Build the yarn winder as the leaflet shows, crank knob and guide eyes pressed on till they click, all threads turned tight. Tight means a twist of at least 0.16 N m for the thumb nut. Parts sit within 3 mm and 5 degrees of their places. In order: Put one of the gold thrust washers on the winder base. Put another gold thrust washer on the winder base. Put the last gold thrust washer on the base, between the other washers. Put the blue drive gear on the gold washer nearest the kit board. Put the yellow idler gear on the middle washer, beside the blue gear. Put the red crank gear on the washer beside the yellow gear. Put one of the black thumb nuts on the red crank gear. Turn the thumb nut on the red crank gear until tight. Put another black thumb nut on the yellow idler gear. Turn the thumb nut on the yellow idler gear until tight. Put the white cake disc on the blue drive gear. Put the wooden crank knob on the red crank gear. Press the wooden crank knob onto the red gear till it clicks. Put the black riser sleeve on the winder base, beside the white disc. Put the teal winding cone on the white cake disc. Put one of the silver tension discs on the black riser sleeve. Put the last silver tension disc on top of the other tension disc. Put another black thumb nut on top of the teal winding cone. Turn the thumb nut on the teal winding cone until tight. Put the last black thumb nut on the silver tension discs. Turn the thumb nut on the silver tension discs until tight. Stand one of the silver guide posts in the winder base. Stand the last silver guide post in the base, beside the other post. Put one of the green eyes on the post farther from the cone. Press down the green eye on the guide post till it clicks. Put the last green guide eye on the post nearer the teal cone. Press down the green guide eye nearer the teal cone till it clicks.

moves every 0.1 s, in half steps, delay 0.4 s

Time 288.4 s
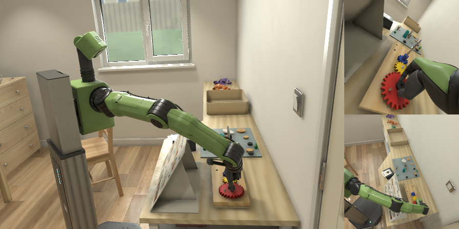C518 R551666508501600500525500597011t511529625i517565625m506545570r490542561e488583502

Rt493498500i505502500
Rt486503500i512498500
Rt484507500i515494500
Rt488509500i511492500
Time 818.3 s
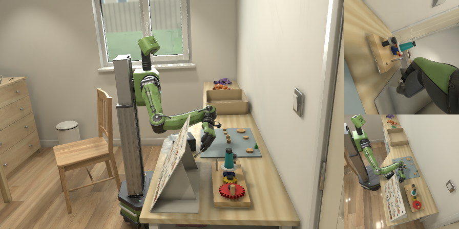C518 R529661587449577462530474408000t515536624i516556625m506545563r490543556e473640629

R507486484498520476500
R509484480499526470500
R510484481499526470500
R510484481496526470500
R510486481496524470500
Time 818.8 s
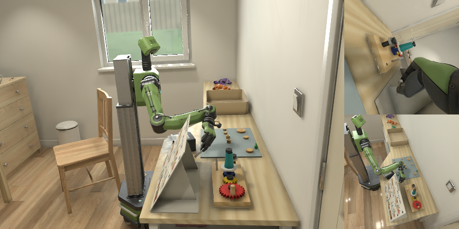C518 R530661586450578463527473408000t515536624i516556625m506545563r490543556e474639629

R509488482496524470500
R510488484499526470500t502511497
R510488484499526470500
R511488485497526471500
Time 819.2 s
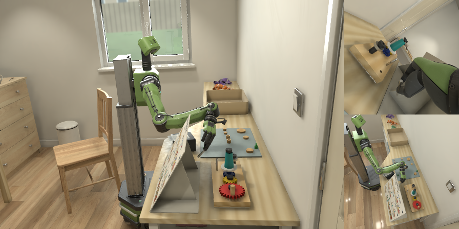C518 R532658583462587470504469405000t515536624i516556625m506545563r490543556e477638630

R510488487497526471500
R510490487497526471500
R510490487497526471500
R510490487497528471500
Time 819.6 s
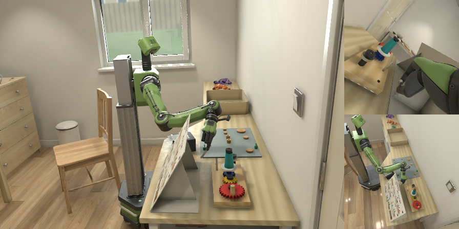C518 R535656579476594474480469407000t515537624i516556625m506545563r490543556e481637630

R508490488498528473500
R507492489498528473500
R507496489498530473500
R507498489498530473500
